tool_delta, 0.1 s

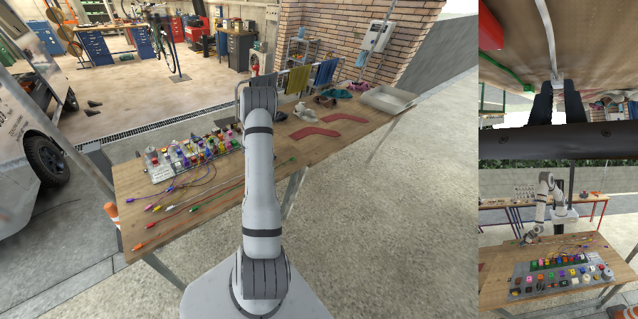R 195 676 723, 66 63 40, -52 1 85, 13. Base. Camera 708, 0 70 72, 100 0 0

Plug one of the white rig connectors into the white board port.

R475501473500506504487 B500500500
